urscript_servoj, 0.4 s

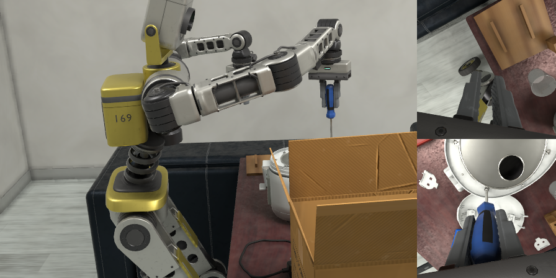R joints 103 0 -87 57 -82 100 -5, 509 26 319, 2 -2 -100, -89 46 -3, 24. L joints 96 96 -87 127 96 -99 74, 290 391 243, -1 0 -100, 69 -73 0, 15. Torso joints 395. Base. Camera 128 -1618 817, 1 94 -33, 100 -4 -7
servoj([1.8000, -0.0030, -1.5219, 0.9922, -1.4279, 1.7374, -0.0841]) # right
rq_move(200) # right
servoj([1.6829, 1.6789, -1.5110, 2.2129, 1.6691, -1.7206, 1.2997]) # left
rq_move(221) # left
set_torso([0.395])
set_base([0.000, 0.000, 0.0000])

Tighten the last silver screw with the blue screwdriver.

servoj([1.8049, -0.0352, -1.5624, 0.9375, -1.4008, 1.7348, 0.7871]) # right
rq_move(255) # right
servoj([1.6830, 1.6750, -1.5108, 2.2098, 1.6697, -1.7218, 1.3007]) # left
set_base([0.000, 0.000, -0.0001])
